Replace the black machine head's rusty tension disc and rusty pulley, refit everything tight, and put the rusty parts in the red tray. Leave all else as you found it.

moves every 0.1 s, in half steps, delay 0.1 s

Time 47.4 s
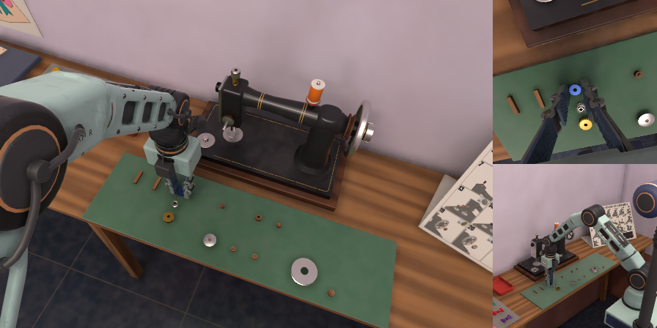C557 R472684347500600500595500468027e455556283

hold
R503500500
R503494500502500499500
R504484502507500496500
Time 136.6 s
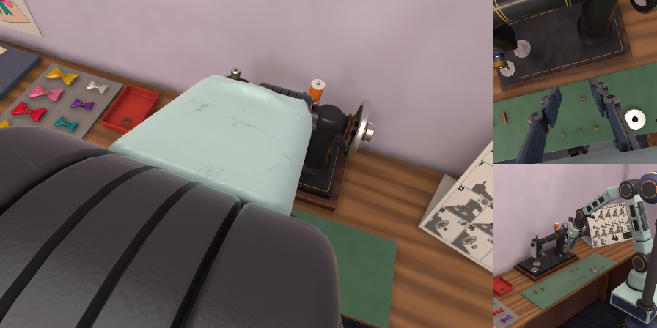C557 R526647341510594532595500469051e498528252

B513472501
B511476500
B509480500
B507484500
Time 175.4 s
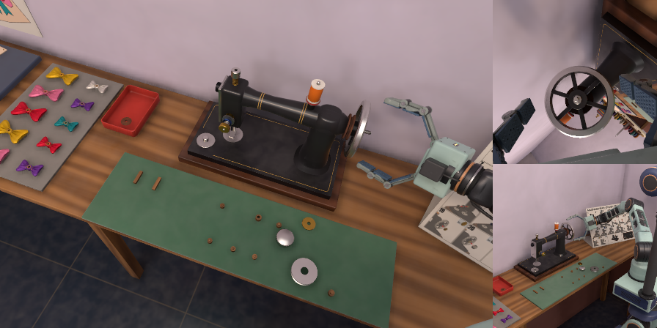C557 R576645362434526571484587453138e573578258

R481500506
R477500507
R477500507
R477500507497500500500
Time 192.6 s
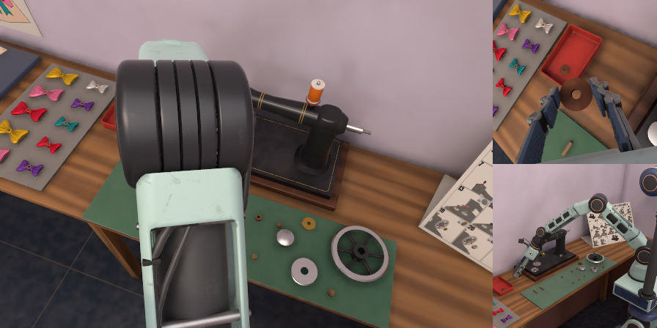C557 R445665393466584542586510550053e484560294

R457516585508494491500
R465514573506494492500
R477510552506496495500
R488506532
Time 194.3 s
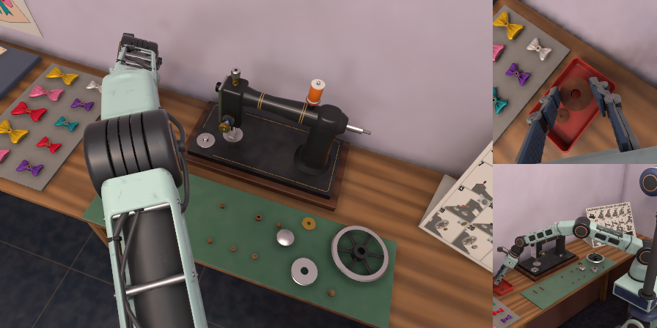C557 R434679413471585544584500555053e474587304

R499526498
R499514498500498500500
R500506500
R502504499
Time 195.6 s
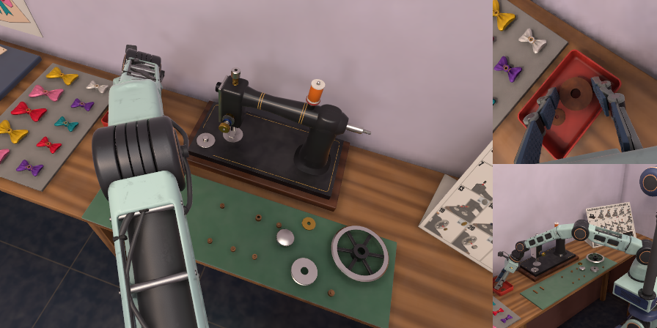C557 R434683413470585544583500556060e474588304

R500458500
R502450493
R507450481
R517454461
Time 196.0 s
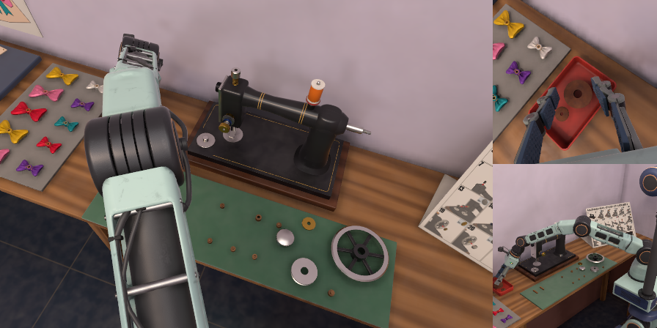C557 R435673411470584545583500556060e475579301

R525462441
R534472423
R542482411
R545486402
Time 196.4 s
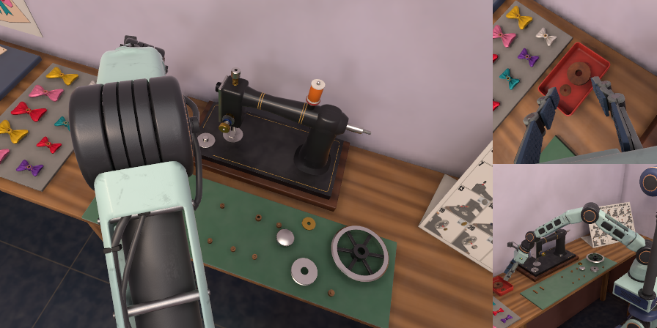C557 R442667395470584545583500556060e482559293

R545488400
R544488401
R545488402
R549490404
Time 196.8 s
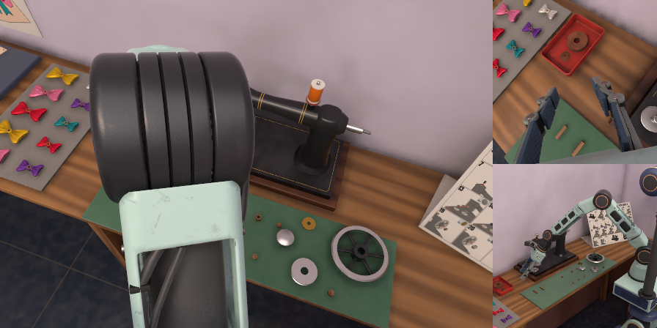C557 R451664373470584545583500556060e493544281

R553492409
R562496416
R573502426
R581508435497498500500
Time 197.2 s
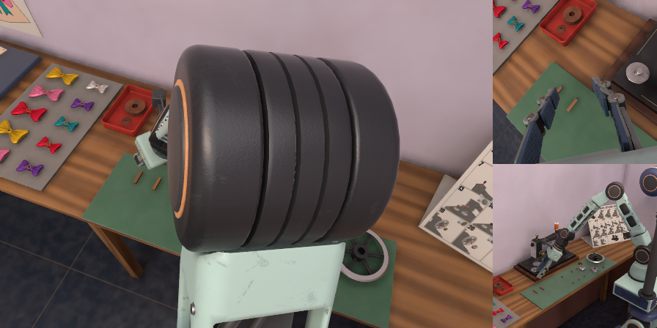C557 R464663354470584545583500555060e508536271

R588510439
R589510441
R590512442500498500500
R590512442500498500504
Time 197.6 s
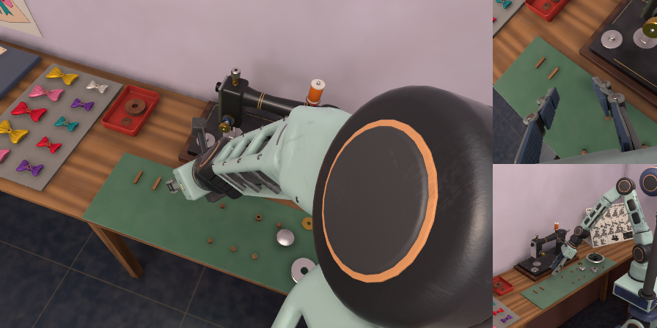C557 R484665341470584545583499556060e528536261

R592512441498498501500
R592512441
R590512442498498501497
R589512444
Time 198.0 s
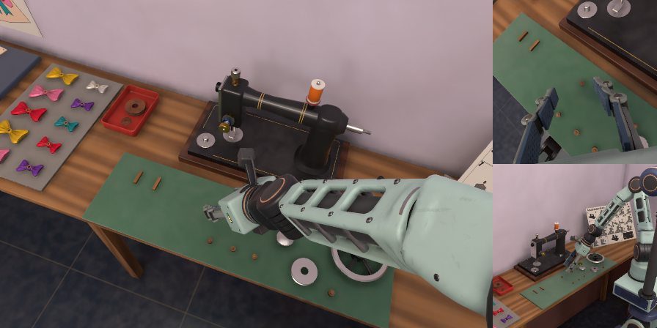C557 R504667327469584544582500558064e545538247

R590512442499498498500e543508433
R592512441e536508432
R589510444e532510433
R589512444500498500500e529512435
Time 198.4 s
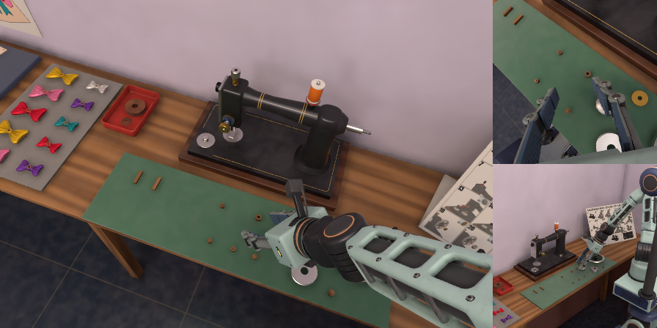C557 R524670314469585543581500558062e554541231

R587514445
R577516451500500500505
R562518462
R541516474
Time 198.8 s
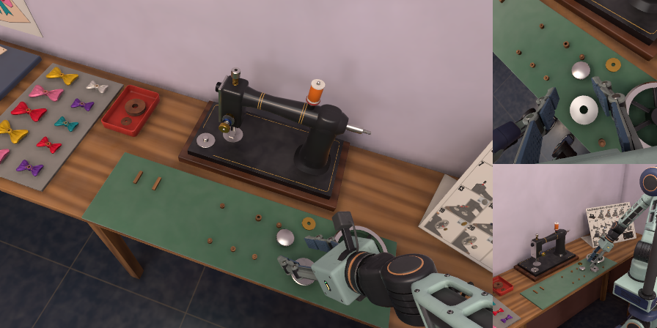C557 R540673303468584544581500559066e560545219

R522514486499500498497
R510510494
hold
hold
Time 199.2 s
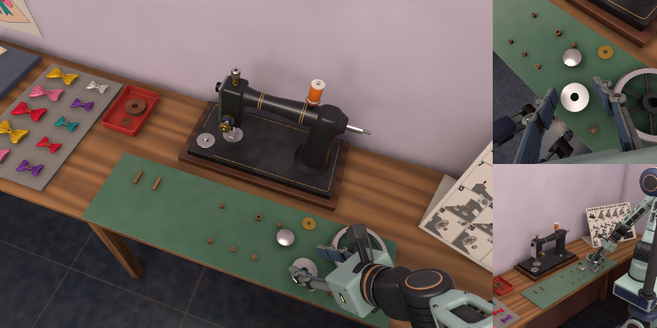C557 R544675301468584544581500559063e561546218

hold
hold
hold
R497504500
R496510498
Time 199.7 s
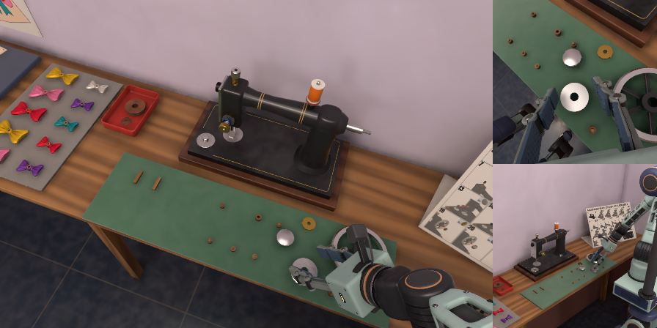C557 R543675301469585543581500559063e561546218

R495516497498500501500
R495520497
R495522497
R495522497
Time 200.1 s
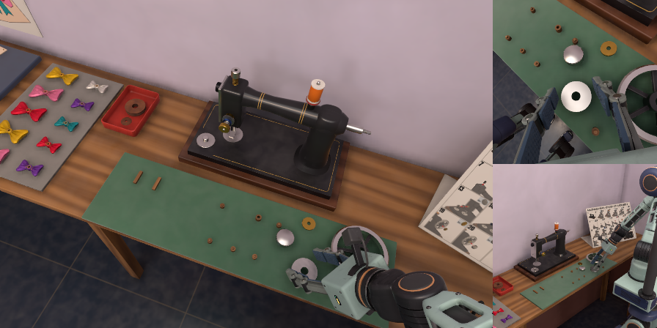C557 R542680301468585543581500559063e564549219

R499516498499500498500
R500510500
hold
hold
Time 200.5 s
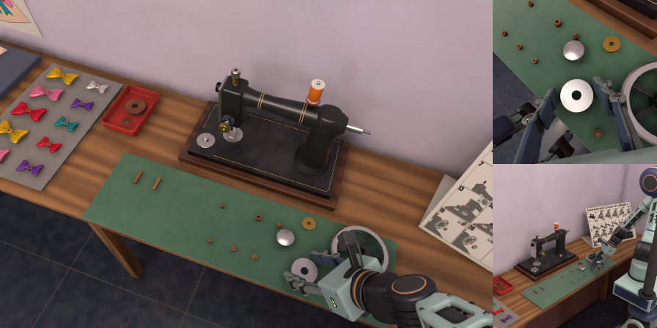C557 R542682300469585542581500559063e565550221

R500500500500500500460
R500500500500500500460
R500500500500500500460
R500500500500500500460
R500500500500500500490
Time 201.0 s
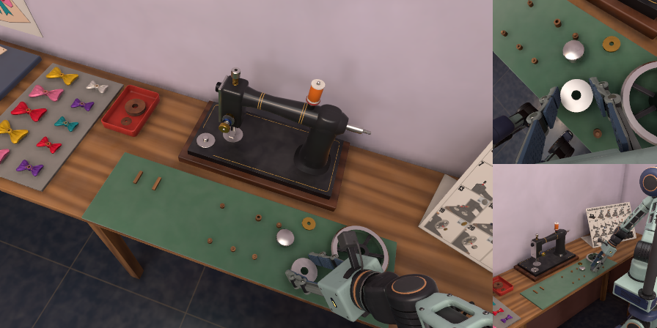C557 R542682300468585542581500559053e565550221

R500500500500500500490
R500500500500500500490
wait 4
R500488500
R501476502
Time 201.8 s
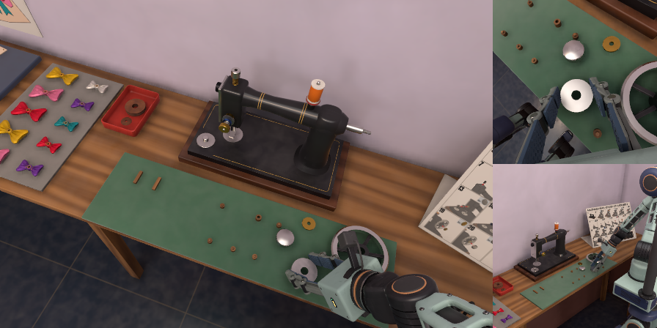C557 R542681300468585542581500559053e565550220

R508464506497504505500
R515458514496508511500
R524458521493510517500
R533460529490516522500
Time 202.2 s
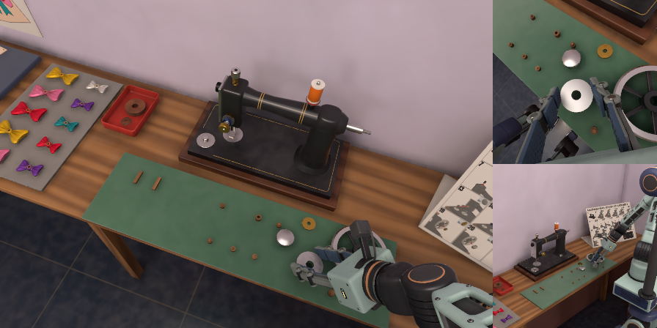C557 R545673303465584541583508555053e561545220

R539468535488518526500
R541474538490520528500
R543476537490522528500
R544474536488522529500
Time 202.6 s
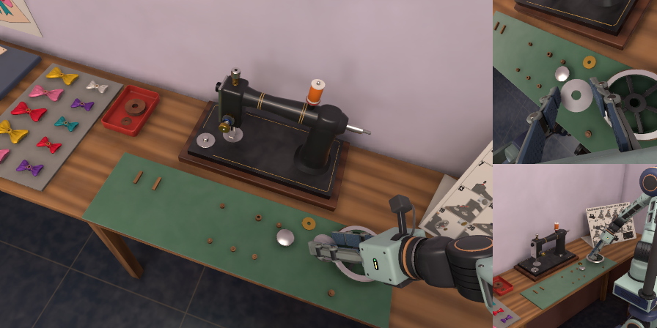C557 R554666311454579540586531540053e564549225

R543474537488520529500
R541476538488520526500
R544476538488522526500
R544474538487522527500
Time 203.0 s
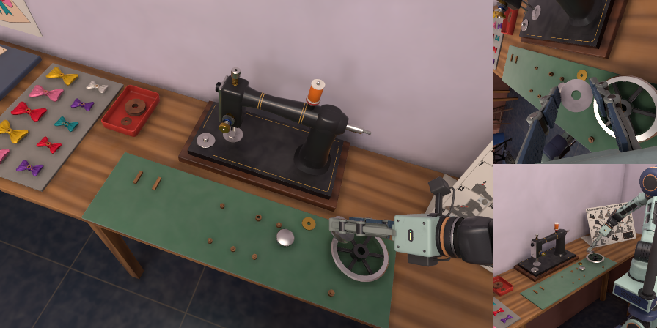C557 R564661319444572541582552523053e569556231

R543476537488522529500
R541476538490522528500
R543476537488522529500
R540476537487520527500
